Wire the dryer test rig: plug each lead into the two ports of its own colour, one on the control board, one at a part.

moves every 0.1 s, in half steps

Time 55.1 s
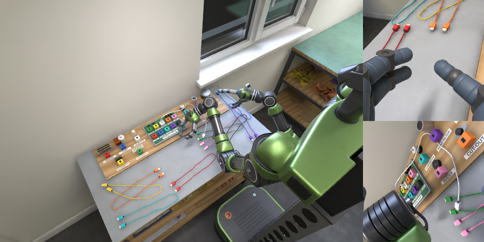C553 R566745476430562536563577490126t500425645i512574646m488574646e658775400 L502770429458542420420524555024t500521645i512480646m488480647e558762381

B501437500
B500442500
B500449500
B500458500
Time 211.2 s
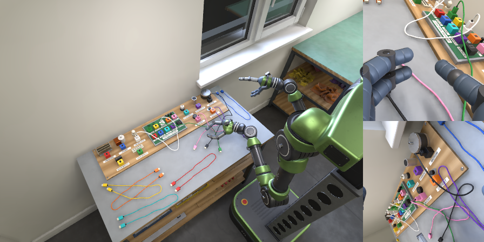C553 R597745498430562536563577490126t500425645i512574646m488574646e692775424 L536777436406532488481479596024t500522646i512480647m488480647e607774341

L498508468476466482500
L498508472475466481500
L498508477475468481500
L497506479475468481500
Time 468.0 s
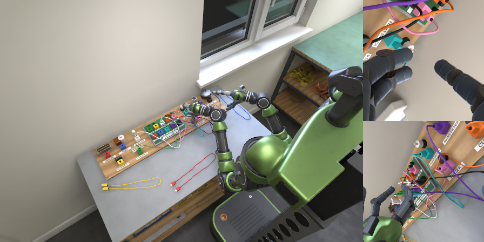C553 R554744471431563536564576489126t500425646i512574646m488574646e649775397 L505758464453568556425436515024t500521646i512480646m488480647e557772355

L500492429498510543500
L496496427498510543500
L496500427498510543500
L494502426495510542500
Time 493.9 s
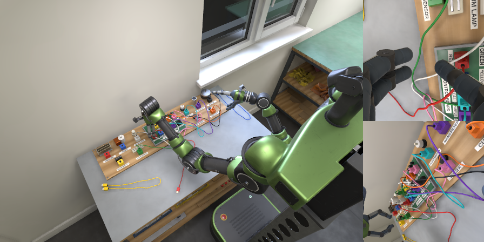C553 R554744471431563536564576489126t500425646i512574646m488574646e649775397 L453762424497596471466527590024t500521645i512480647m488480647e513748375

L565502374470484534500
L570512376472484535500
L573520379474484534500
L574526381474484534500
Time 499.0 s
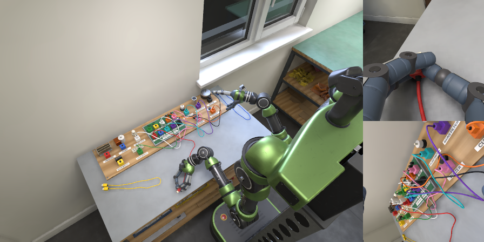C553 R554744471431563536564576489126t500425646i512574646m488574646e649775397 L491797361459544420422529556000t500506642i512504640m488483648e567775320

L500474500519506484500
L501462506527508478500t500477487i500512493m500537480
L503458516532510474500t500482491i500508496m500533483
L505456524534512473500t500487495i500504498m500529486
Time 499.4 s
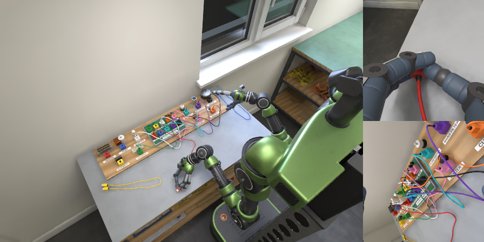C553 R554744471431563536564576489126t500425646i512574646m488574646e649775397 L491792362462559429428530563000t500507643i512503641m488483648e569775319

L505454533534512473500t500491497i500501500m500525489
L505454539536514472500t500490496i500502499
L505456544536514472500
L506458546536514474500
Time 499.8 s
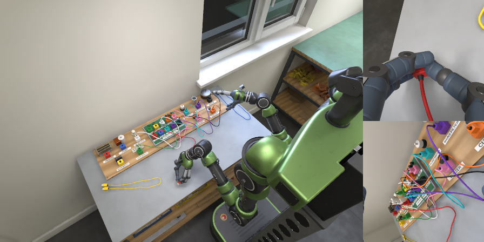C553 R554744471431563536564576489126t500425646i512574646m488574646e649775397 L492786369468577445438527574000t500509644i512502642m488484648e567775324

L504458547536514474500
L505458548536514474500
L505456548535516475500
L505456548534516473500
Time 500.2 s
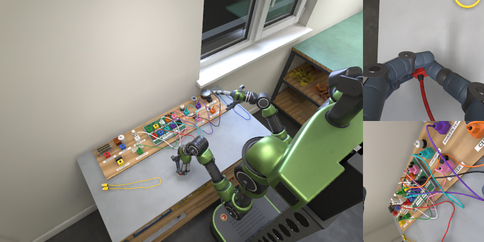C553 R554744471431563536564576489126t500425646i512574646m488574646e649775397 L493779378477591466449519584000t500509644i512502642m488484648e562775331

L505456548534516473500
L506456550536516472500
L506456550536516472500
L506454550536516472500
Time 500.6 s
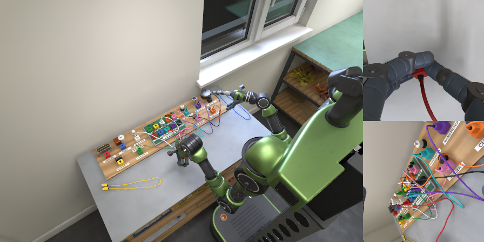C553 R554744471431563536564576489126t500425646i512574646m488574646e649775397 L494772387490599486459508591000t500509644i512502642m488484648e554775338

L505454548536516472500
L506452546536516472500
L505450544534518473500
L507448543534518473500
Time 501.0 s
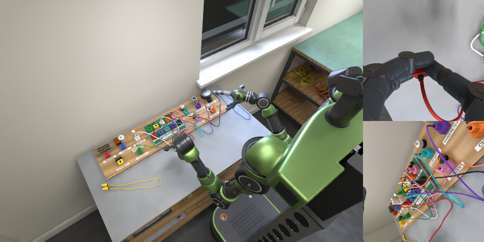C553 R554744471431563536564576489126t500425646i512574646m488574646e649775397 L495764396506600507468495595000t500509644i512502642m488484648e545773342

L507444543530520470500
L506440541527520467500
L506442537520522468500
L503452530514520473500
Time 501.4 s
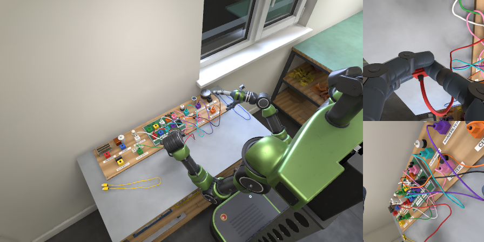C553 R554744471431563536564576489126t500425646i512574646m488574646e649775397 L496754404525595521478485596000t500509644i512502642m488484648e534770347

L504468518508514483500m500525488
hold
hold
L502498499502500499500
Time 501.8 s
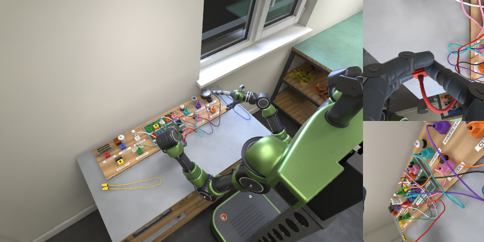C553 R554744471431563536564576489126t500425646i512574646m488574646e649775397 L497750406533592522483483597000t500509644i512502642m488484648e530768349

hold
hold
hold
hold
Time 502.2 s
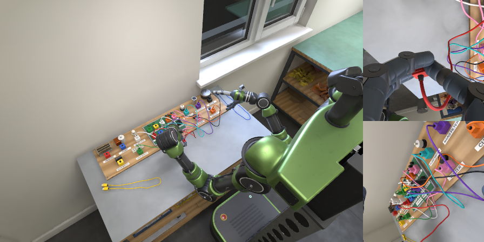C553 R554744471431563536564576489126t500425646i512574646m488574646e649775397 L497751406533592522483483597000t500509644i512502642m488484648e530768349

hold
hold
hold
hold
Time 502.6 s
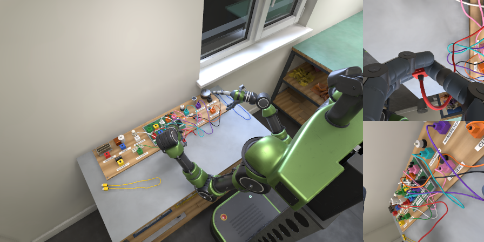C553 R554744471431563536564576489126t500425646i512574646m488574646e649775397 L497751406533592522483483597000t500509644i512502642m488484648e530768349

hold
Lt500490496m500525487 B500505500
B500513500
B500523500
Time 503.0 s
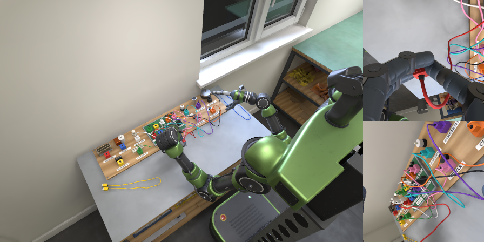C553 R553745471431563536563577489126t500425646i512574646m488574646e647775396 L496750406533592522483483597000t500509645i512502642m488485647e528768348

B500532500
B499540501
Lt500488495 B499547501
B499553500
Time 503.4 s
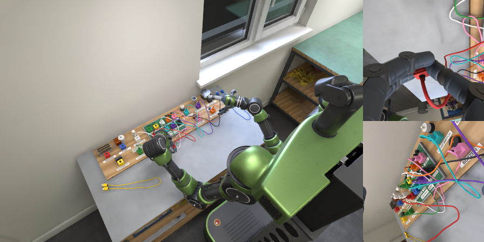C553 R539745461431563536564576489126t500425646i512574646m488574646e634775387 L482751396533592522482483597000t500510645i512503642m488485647e515768338

B500558500
B499562501
B499566501
B499568500
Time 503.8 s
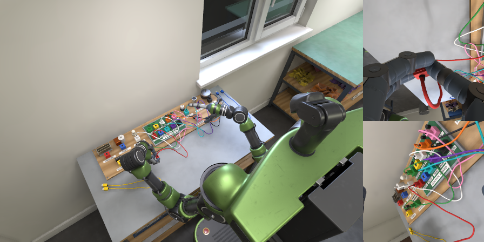C553 R517745446431563536564576489126t500425646i512574646m488574646e612775372 L460751381533592522482483597000t500510645i512503642m488485647e493768323

B500570500
B499569501
B499568501
B499565501
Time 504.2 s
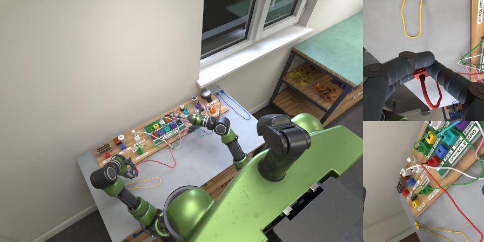C553 R492745429431563536564576489126t500425646i512574646m488574646e588775355 L435751363533591523482483597000t500510645i512503642m488485647e469768306

B500562500
B499557500
B499551500
B500544501
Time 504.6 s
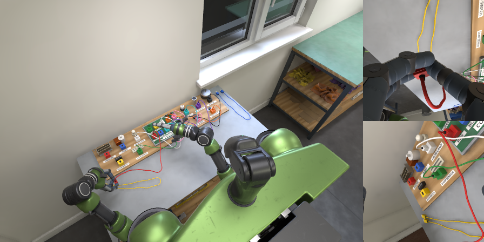C553 R472744414431563536564576490126t500425646i512574646m488574646e568775341 L415751349534591523482483597000t500510645i512503642m488485647e448768292

B500537500
B500529500
B500520500
B500511500
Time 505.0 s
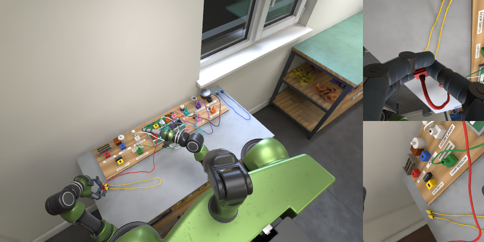C553 R461744407431563536564576490126t500425646i512574646m488574646e557775334 L404751341534591523482483597000t500510645i512503642m488485647e438768285

hold
hold
hold
hold
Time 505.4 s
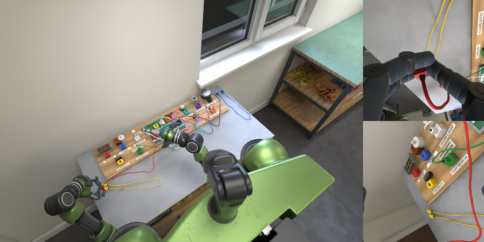C553 R461744407431563536564576489126t500425646i512574646m488574646e556775333 L404750342533592523482483597000t500510645i512503642m488485647e437768284

hold
hold
hold
hold
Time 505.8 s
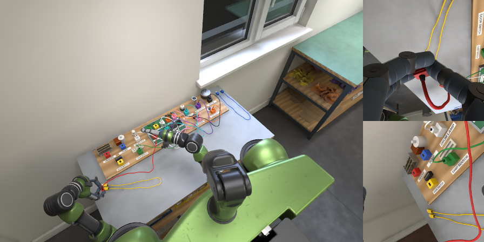C553 R461744406431563536564576490126t500425646i512574646m488574646e556775333 L403751341533592523482483597000t500510645i512503642m488485647e437768284

hold
L495502518
L487508537502502499500
L478516566503504501500
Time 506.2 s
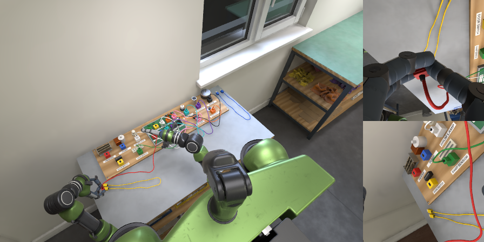C553 R461744406431563536564576490126t500425646i512574646m488574646e556775333 L403751344534591523482482597000t500510645i512503642m488485647e436768285

L473522588503504501500
L468526606503504501500
L464528616503504501500t500484493i500505497m500527486
L464528621503504501500t500480490i500508495m500530484
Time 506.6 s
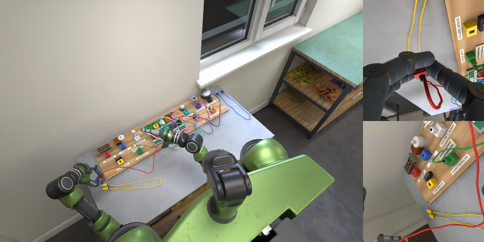C553 R461744407431563536564576489126t500425646i512574646m488574646e556775333 L397755360534591523485482597000t500510645i512503642m488485647e433764292

L464526621503504501500t500477487i500510493m500532481
L465526623t500473484i500512492m500535479
L467526622502500499500t500471482i500514491m500538477
L468528624t500470481i500515490m500539475
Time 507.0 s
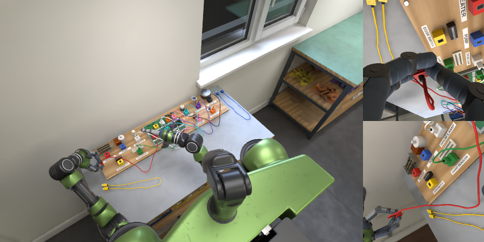C553 R461744407431563536564576490126t500425646i512574646m488574646e556775333 L391760381535591522487481597000t500509644i512505640m488485647e428758302

L469532621501498497500
L470538618
L471546611
L477558591
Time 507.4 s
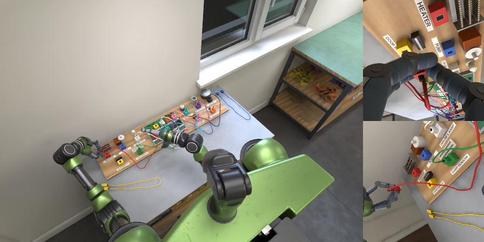C553 R461744407431563536564576489126t500425646i512574646m488574646e556775333 L385767401537590522486482597000t500508644i512506640m488485647e424749313

L483568563500498500500
L490564536
L492552517500496500500
L498532505500498500500
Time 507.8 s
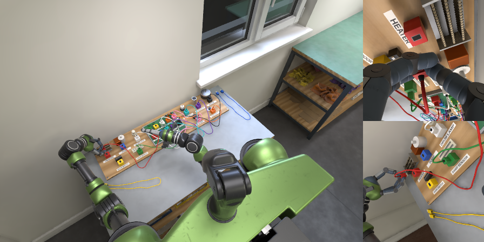C553 R461744407431563536564576489126t500425646i512574646m488574646e556775333 L383777410538590522485482597000t500508644i512506640m488485647e422745317

L500516500t500475486i500510493m500536478
Lt500480490i500506496m500533481
Lt500486494i500502499m500529485
Lt500490496i500499500m500525487
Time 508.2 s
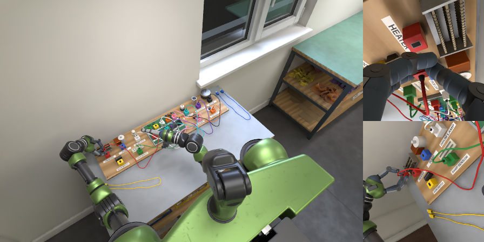C553 R461744407431563536564576490126t500425646i512574646m488574646e556775333 L383780410537590522485482597000t500509644i512505641m488485647e422745317

Lt500489496
L502502499498500501500
L502508499497502499500
L500512500495504498500
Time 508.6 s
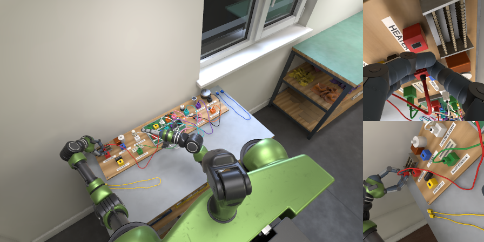C553 R461744407431563536564576490126t500425646i512574646m488574646e556775333 L383780410537590521485483597000t500511645i512504641m488486646e422745318

L500516500494504496500
L500514500
L502514499496502497500
L502512499
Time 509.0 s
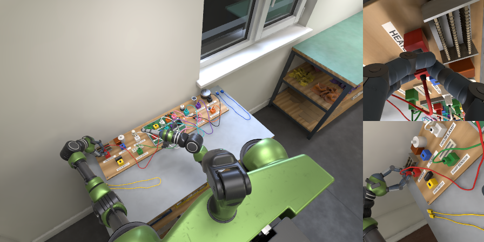C553 R461744407431563536564576489126t500425646i512574646m488574646e556775333 L383783411540590518487486598000t500511645i512504641m488486646e421742319

L502510499
L502510499t500487494m500523488
L502508499
L501508497t500484493i500503499m500525488
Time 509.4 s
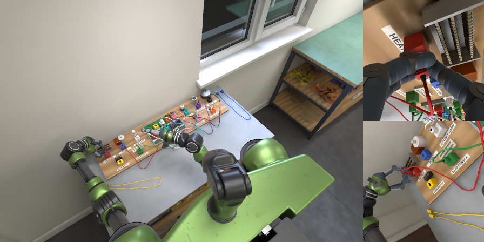C553 R461744406431563536564576490126t500425646i512574646m488574646e556775333 L382785411540590517487487598000t500511645i512504641m488486646e420742319

Lt500481491i500505497m500528486
Lt500477488i500508495m500530483
Lt500474485i500510493m500533481
Lt500471482i500512492m500535479
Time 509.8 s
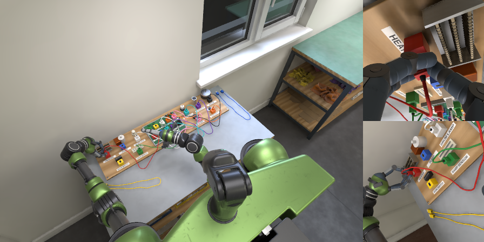C553 R461744406431563536564576490126t500425646i512574646m488574646e556775333 L382785411540590517487487598000t500510645i512505640m488486646e420742319

Lt500468479i500514490m500538476
Lt500469480i500514491
L502510499503502501500
L502512499
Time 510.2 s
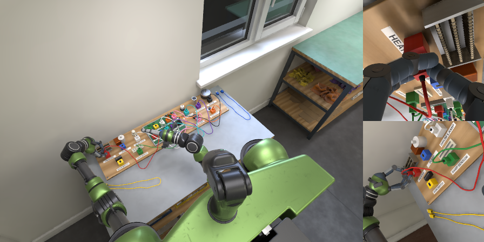C553 R461744407431563536564576490126t500425646i512574646m488574646e556775333 L382785411540590518487486598000t500509644i512507640m488486646e420742319

L504514498499504507500
L507514501492504517500
L510516502488504521500
L511516504488502521500
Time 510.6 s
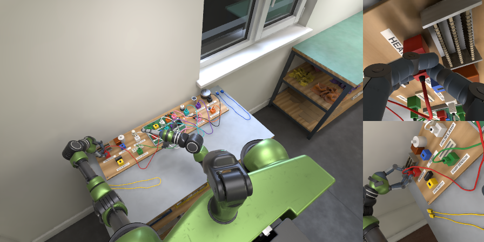C553 R461744406431563536564576490126t500425646i512574646m488574646e556775333 L383786411534593515490488599000t500509644i512507640m488486646e422742320

hold
L504520498497500504500
L497520495505500491500t500471482
L494522492511502481500
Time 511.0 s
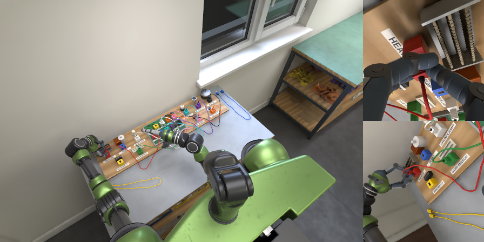C553 R461744406431563536564576490126t500425646i512574646m488574646e556775333 L383786411531594513491489599000t500508644i512507640m488485646e423742321

L494522492514502478500t500467476m500534483
L494520492513500481500
hold
L503516496500500500500
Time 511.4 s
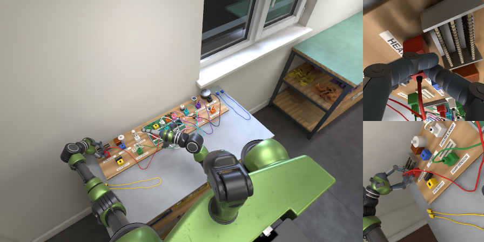C553 R461744406431563536564576490126t500425646i512574646m488574646e556775333 L382787410542589519490483598000t500506642i512507639m488483647e419741319

L505514502492500515500
L508514503483500526500t500470479m500537481
L511514504481500529500
L509516505482500526500
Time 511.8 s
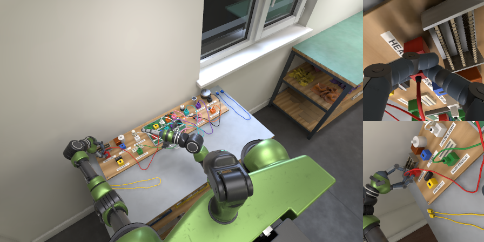C553 R461744406431563536564576490126t500425646i512574646m488574646e556775333 L383787411532594513492489599000t500506642i512507639m488483647e422742321

L505518502490500516500
L504520498498500505500
L500520496506498493500
L497520495509498487500
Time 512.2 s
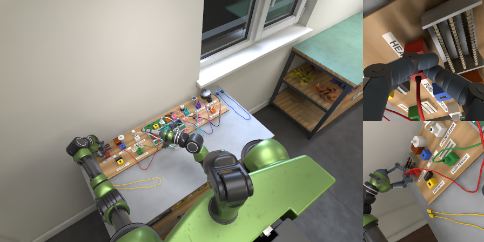C553 R461744406431563536564576490126t500425646i512574646m488574646e556775333 L383787411528595510492492599000t500506642i512507639m488483647e423742322

hold
L500520496505500496500
L501520497502500499500
hold
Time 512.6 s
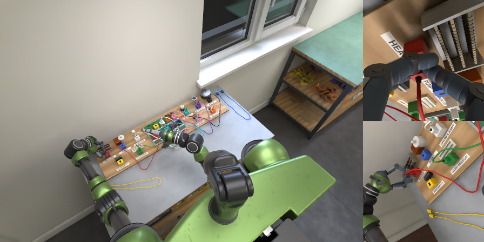C553 R461744406431563536564576490126t500425646i512574646m488574646e556775333 L383787411533594513491489599000t500506642i512507639m488483647e422742321

hold
hold
L501512497
L501506497t500476485i500509494m500529487
L501504497t500491496i500503498m500510497
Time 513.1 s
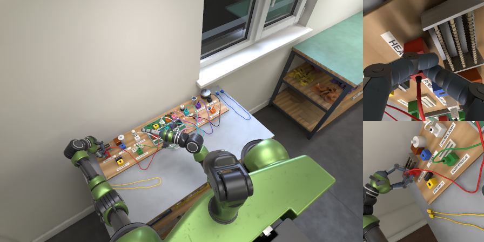C553 R461744407431563536564576489126t500425646i512574646m488574646e556775333 L383787411533593513491489599000t500506642i512507639m488483647e422742321

Lt500501500i500499500m500499500
Lt500502500i500498500m500498500
Lt500503500i500497500m500498500
Lt500503500i500496501m500497500
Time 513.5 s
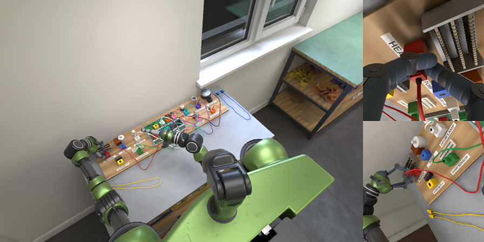C553 R461744407431563536564576489126t500425646i512574646m488574646e556775333 L383788411533594513491489599000t500509642i512505639m488481647e422743320

L501500497t500508502i500482505m500494500
Lt500509502i500479506m500495499
Lt500508502i500480506m500499499
Lt500505502i500485505m500503500
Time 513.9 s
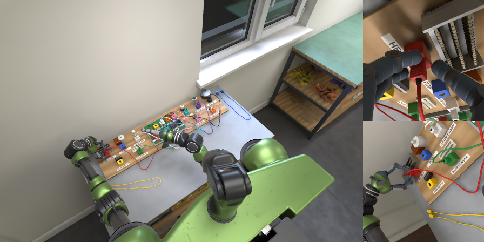C553 R461744407431563536564576490126t500425646i512574646m488574646e556775333 L382787411532594514491489599019t500518644i512488643m488476647e422743320

Lt500503501i500487504m500504500
Li500488504
Lt500501500i500488504
Lt500501500i500489503
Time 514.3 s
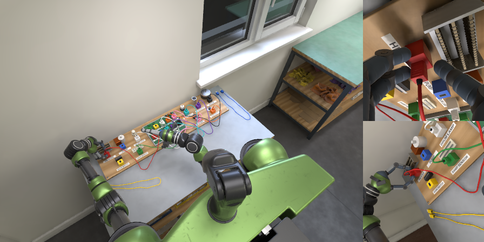C553 R461744407431563536564576489126t500425646i512574646m488574646e556775333 L383788411533594513491489599025t500520645i512476648m488479647e422743320

L501498497i500501500
L500496496i500504499
L500494496i500505499
L501494497i500503499
